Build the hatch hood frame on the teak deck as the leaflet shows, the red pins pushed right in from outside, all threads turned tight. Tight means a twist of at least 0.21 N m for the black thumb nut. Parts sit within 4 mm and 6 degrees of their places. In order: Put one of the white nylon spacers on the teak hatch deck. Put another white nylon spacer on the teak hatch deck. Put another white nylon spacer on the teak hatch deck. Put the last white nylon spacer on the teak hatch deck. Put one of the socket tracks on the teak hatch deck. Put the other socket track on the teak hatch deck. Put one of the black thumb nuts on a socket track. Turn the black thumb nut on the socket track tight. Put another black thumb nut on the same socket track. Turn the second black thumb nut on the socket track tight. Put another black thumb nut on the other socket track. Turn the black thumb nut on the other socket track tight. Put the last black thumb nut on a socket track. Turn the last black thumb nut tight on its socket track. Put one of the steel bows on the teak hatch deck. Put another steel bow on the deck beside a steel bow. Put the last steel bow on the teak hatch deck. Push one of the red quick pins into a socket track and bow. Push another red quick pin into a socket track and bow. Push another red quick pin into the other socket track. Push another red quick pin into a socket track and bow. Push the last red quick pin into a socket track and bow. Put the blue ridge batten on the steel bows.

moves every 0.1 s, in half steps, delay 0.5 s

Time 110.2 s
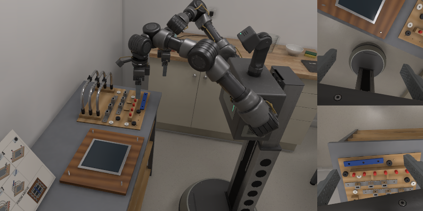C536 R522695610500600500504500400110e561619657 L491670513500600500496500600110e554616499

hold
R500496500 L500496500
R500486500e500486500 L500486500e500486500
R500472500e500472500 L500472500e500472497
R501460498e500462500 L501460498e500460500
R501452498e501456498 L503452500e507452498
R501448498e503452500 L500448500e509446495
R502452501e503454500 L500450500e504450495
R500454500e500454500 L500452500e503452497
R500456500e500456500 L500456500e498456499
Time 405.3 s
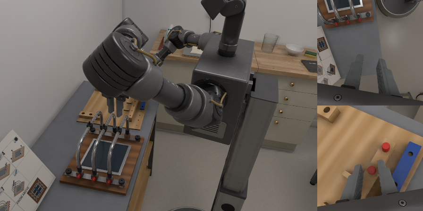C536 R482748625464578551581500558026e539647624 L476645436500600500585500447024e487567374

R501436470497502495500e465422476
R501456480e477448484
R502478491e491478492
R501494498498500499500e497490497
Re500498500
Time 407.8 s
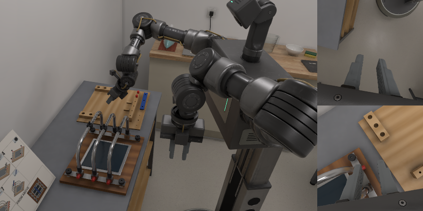C536 R452711545451584525545500589026e490620579 L529645389500600500600500493024e567567340

hold
R510502516502504501494
R514510540502508504500
R520518563503512505500
R525522580502516507500
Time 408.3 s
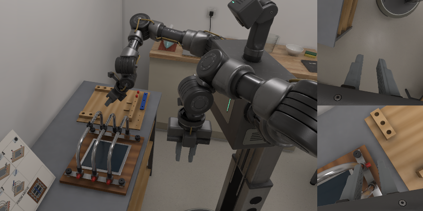C536 R451712543451584523543500590026e489620577 L531646389500600500600500496024e571567339

R533526598504520508500
R542530610506524508500
R542532613508524509500e534520549
R541536614508524509500
R541536614508524509500
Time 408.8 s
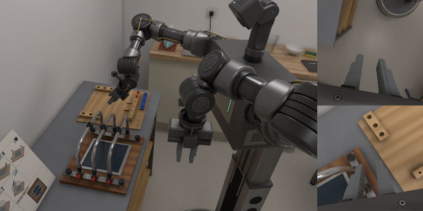C536 R454713550450582527547500588020e491622581 L532646388500600500600500496024e571567339

R542540615508524509500
R543540614508524509500e558534556
R543540611509524508500e570546560
R542542610509524508500e574544558
R540544606508522506500e567530545
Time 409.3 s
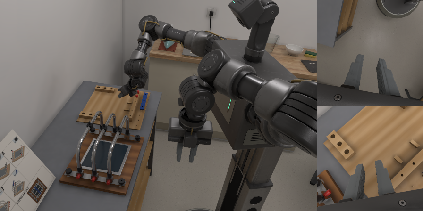C536 R465723581451576543566500575020e503630599 L532645388500600500600500496024e571567339

R534542588506518505500
R526542569506514505500
R517538542503508503500e519520505
R508532522502504501500
R504518508
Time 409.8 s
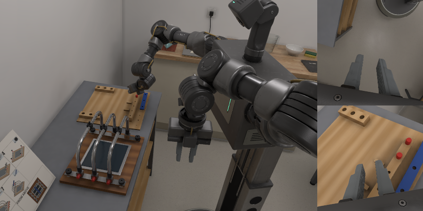C536 R477734611458568559581500558020e520639613 L532645388500600500600500496024e571567339

R501506498500500500500
hold
hold
R500508500
R503518500
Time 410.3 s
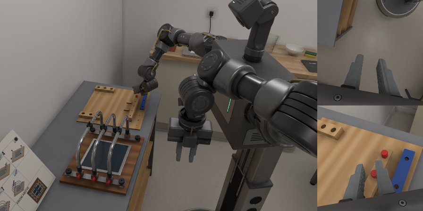C536 R482744625462565566587500550020e524643615 L532645388500600500600500496024e571567339

R503524500
R500524500
R500524500
R500520500
R501510498
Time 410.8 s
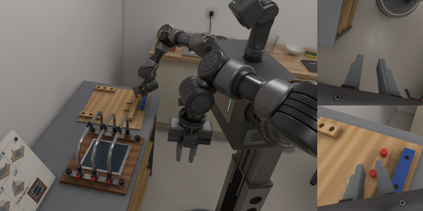C536 R482745625462565566587500550020e524644614 L532645388500600500600500496024e571567339

hold
hold
R500500500
R500500500500500500480
hold
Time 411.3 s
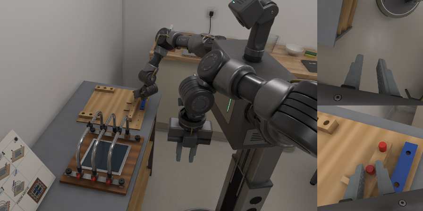C536 R482751625462565566587500550020e522648612 L532645388500600500600500496024e571567339

hold
hold
R500496500
R500478500
R501458498
R501444496497502500500
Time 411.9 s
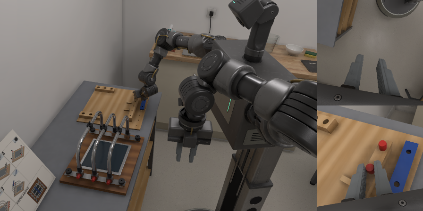C536 R482752625462565566587500550014e522648612 L532645388500600500600500496024e571567339

R497442487493504496500
R494458469482508493500
R491480448471514489500
R485500428459518487500
R480510414451520488500
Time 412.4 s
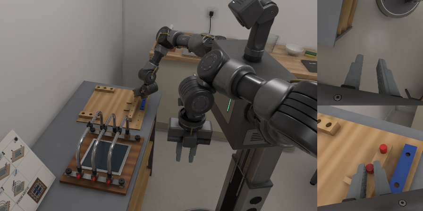C536 R482747624462565566587500550014e524645614 L532645388500600500600500496024e571567339

R480516405445520488500e485486493
R480518405444520490500
R480518405442518491500
R478520401441518496500
R475518402442516498500
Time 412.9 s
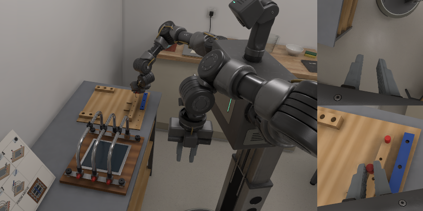C536 R480739614472580553591504541014e525640616 L532645388500600500600500496024e571567339

R474518406442516501500
R474518406442514504500
R474518409442514507500
R473518410443514510500
R472520415446512512500
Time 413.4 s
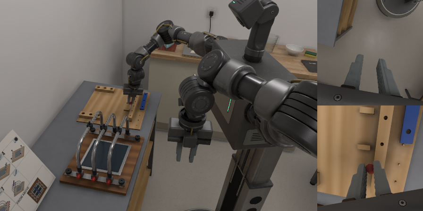C536 R474743588486599510597512519014e522639614 L532645388500600500600500496024e571567339

R476520423453510513500e500542487
R481522435463508511500
R485522452475506508500
R491520467486504507500
R496512483
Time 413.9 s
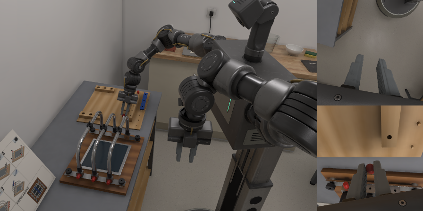C536 R467748563481590461598520498014e523646614 L532645388500600500600500496024e571567339

R499504494499500502500
hold
hold
hold
R500500497
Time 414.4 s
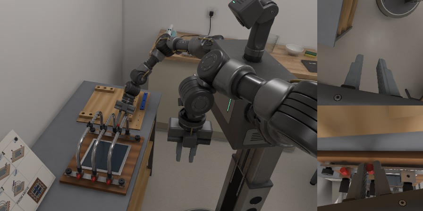C536 R462753547471573438596525485014e523656610 L532646388500600500600500496024e571567339

R501500493
R500500487
R500500487
R499500489
R499500489
R499500489
R499500489
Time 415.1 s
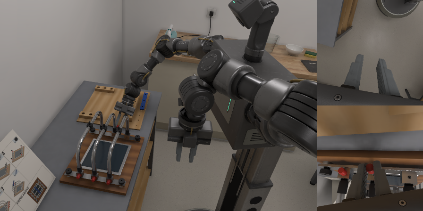C536 R462754546470572438595526484014e522657609 L532645388500600500600500496024e571567339

R499500489
R499500489
R498500490
R498500490
R499498489
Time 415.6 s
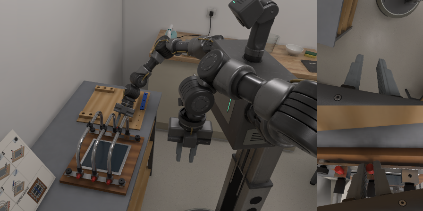C536 R462754543470572438595526484014e521657608 L532645388500600500600500496024e571567339

R499498489
R499500489
R499500489497500500500
R499500492
R499500494
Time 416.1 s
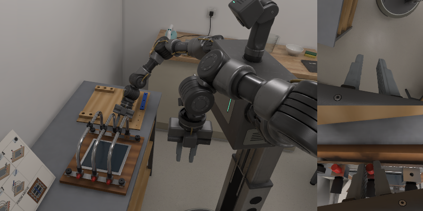C536 R461754540470572438595526484014e520658607 L532645388500600500600500496024e571567339

R499500494
R499498492
R499498489
R499498486
R501500498
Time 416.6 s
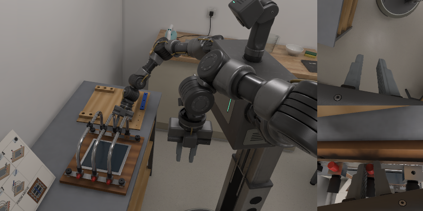C536 R461754537470572437595526484014e520659606 L532645388500600500600500496024e571567339

hold
R501500498500500500500
hold
hold
hold
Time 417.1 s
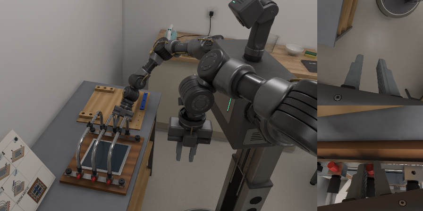C536 R461754537470572438595526484014e520659606 L532645389500600500600500495024e571567339

R500498497500500500513
hold
hold
hold
hold
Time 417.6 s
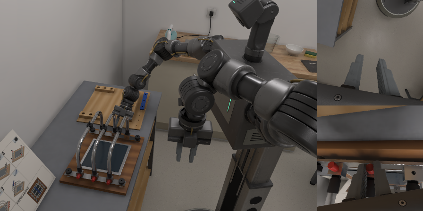C536 R461754537470572437595526484014e520659606 L532645388500600500600500496024e571567339

hold
R502500510
R505500528
R509498552504500498500
R514492574512502495500
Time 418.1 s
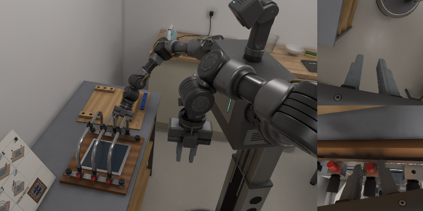C536 R461754537470572437595526484027e520659606 L532645388500600500600500496024e571567339

R517486592526506490500
R521482603540508486500
R524478608548510483500
R526478610552510481500
R526482610552508481500
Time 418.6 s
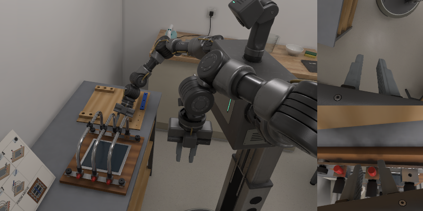C536 R463753547471575441596525484027e523656610 L532645388500600500600500496024e571567339

R527482615554506482500e487466500
R527482621554506482500
R527482621552506484500
R527484621551504482500
R527484624554504482500
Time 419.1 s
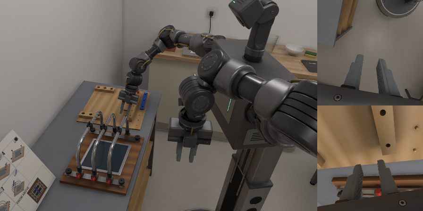C536 R469748575480596478597517485027e525644615 L532645388500600500600500496024e571567339

R527484621552502484500
R527486618552502484500
R525490611548500485500
R521498597543500486500
R517508577533500488500
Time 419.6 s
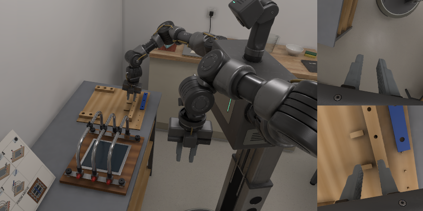C536 R476744604494598520599509486027e523640615 L532645388500600500600500496024e571567339

R509518546521500494500e478520477
R505520522513500497500
R501510508
hold
R500500500
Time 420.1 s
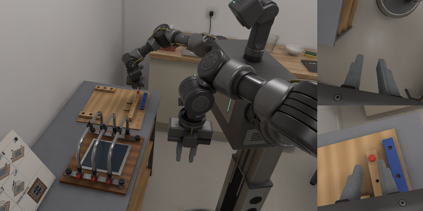C536 R483742633507581558599501487027e518643611 L532645388500600500600500496024e571567339

hold
R501504498
R500512497
R500520497
R500524500
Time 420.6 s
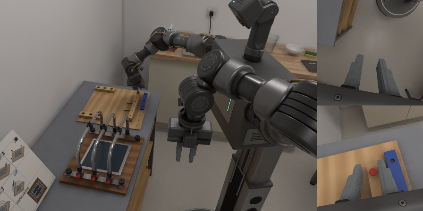C536 R484745638509576564599500487027e515646607 L532646388500600500600500496024e571567339

R502524501
R502522501
R501514498
R501506498
hold
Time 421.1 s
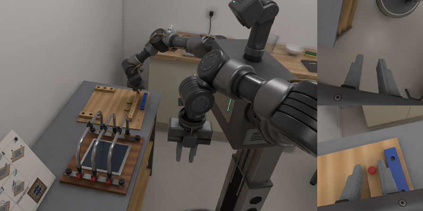C536 R484749637509576564599500487027e514648606 L532645388500600500600500496024e571567339

hold
R500500500
R500500500502500501474
hold
hold
hold
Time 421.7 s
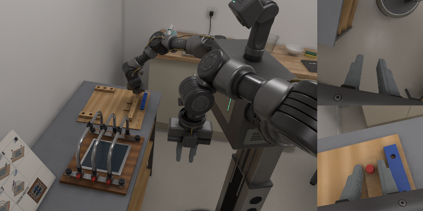C536 R484752637508576564599500487027e514651604 L532645388500600500600500496024e571567339

hold
hold
R500498500
R500482500
R500462500498500499500
R499444494496500499500
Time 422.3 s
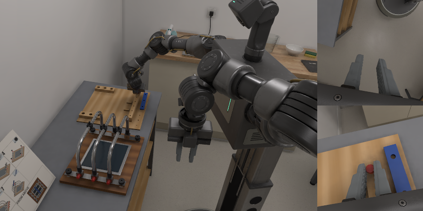C536 R484752637508576565599500487014e514651604 L532645388500600500600500496024e571567339

R501438486494500501500
R499452463483500502500
R498472439471500504500
R498494415458502504500
R496508395449502505500
R495516387445502507500
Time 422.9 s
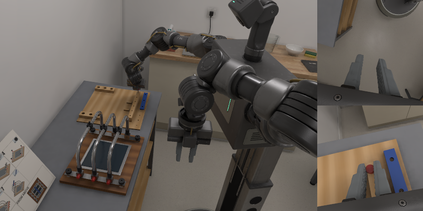C536 R484743637508577563599500488014e516646608 L532645388500600500600500496024e571567339

R494518381442502507500e524490518
R494520381440502507500e521494515
R494520381441502508500
R496520382441502508500
R494520381441500508500
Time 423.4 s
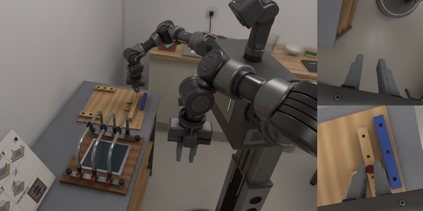C536 R483739616505594534599500487014e522639614 L532645388500600500600500496024e571567339

R495520384441500508500
R496518385440502510500
R495520390440502510500
R496520392443502510500
R498522405450502508500
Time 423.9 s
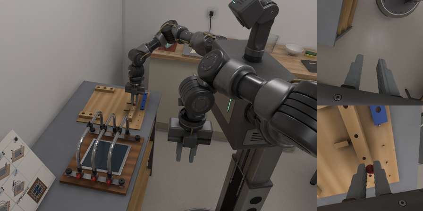C536 R481745582497597478599500486014e528640618 L532645388500600500600500496024e571567339

R497524419458502507500e489552475
R497526441472502505500
R499524460486500504500
R499516479494500501500
hold
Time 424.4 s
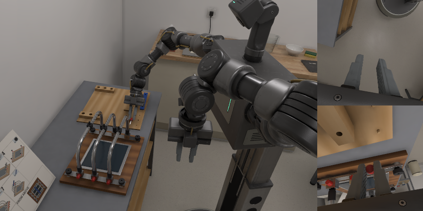C536 R480749555490576436599500485014e529648616 L532645388500600500600500496024e571567339

hold
hold
hold
hold
R501500496
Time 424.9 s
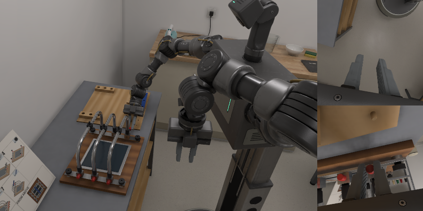C536 R479754543488563424599500484014e526658611 L532645388500600500600500496024e571567339

R500500490
R499500489
R499500489
R499500489
R499500489
R499500489
R499500489
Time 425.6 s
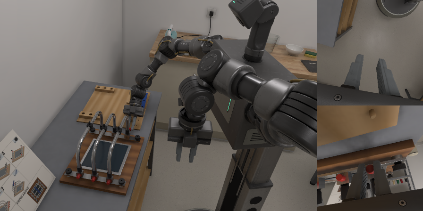C536 R479754542488563424599500484014e526658611 L532645388500600500600500496024e571567339

R499500489
R499498489
R498498490
R498500490
R499500489
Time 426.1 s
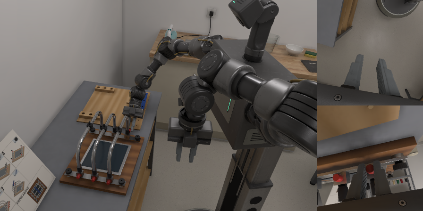C536 R479754539488563424599500484014e525659610 L532645388500600500600500496024e571567339

R499500489
R499500489
R497500487
R498500490
R498500493
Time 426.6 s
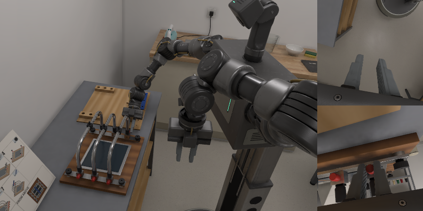C536 R478754536488563424599500484014e525660609 L532645388500600500600500496024e571567339

R499500492
R498500490
R498500499500500500500
hold
hold
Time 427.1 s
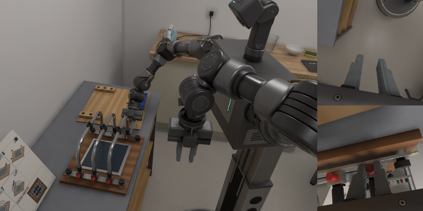C536 R478754534488563424599500484014e524661608 L532645388500600500600500496024e571567339

hold
hold
R500500497
hold
hold
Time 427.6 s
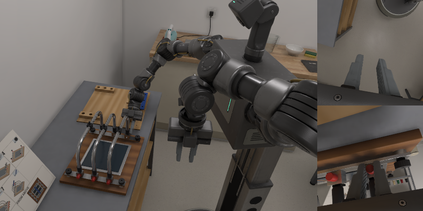C536 R478754534488564424599500484014e524661608 L532645388500600500600500496024e571567339

hold
hold
R500500497500500500520
hold
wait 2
R502500507
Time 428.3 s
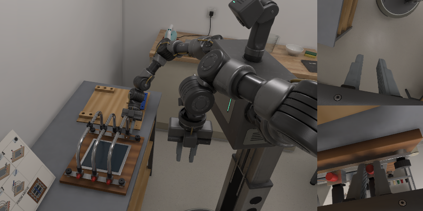C536 R478754534488564424599500484014e524661608 L532645388500600500600500496024e571567339

R505500522
R507498542
R510494563507500501500
R515488582517498498500
R518482601528498495500
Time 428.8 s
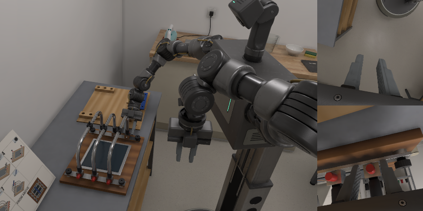C536 R478754533488564424599500484034e524661608 L532645388500600500600500496024e571567339

R520480610536496494500
R521482616541496495500
R523486620541496495500
R523490623541496495500
R522492624538496495500
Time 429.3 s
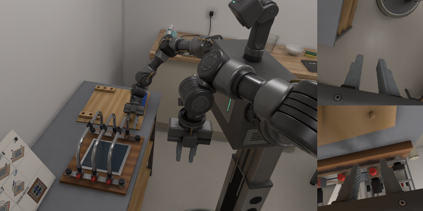C536 R481753549489570429599500485034e529652615 L532645388500600500600500496024e571567339

R522492624538496495500
R522494624538496495500
R519498622537496497500
R518502616537496497500
R516508599531496497500
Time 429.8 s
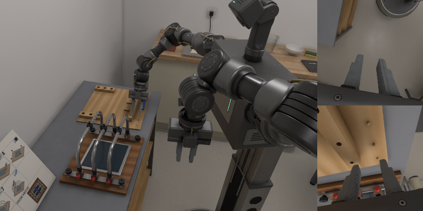C536 R487749581494591458599501488034e535640621 L532645388500600500600500496024e571567339

R513514578525498498500e496500499
R508520550517500498500e491502495
R502520525
R502514510503500500500
hold
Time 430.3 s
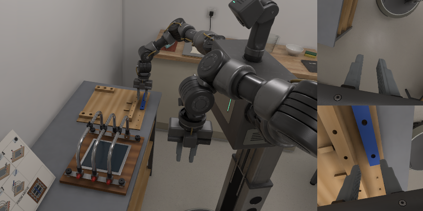C536 R492748613499599490600500491034e539637624 L532645388500600500600500496024e571567339

hold
hold
hold
R501512498
R503524500
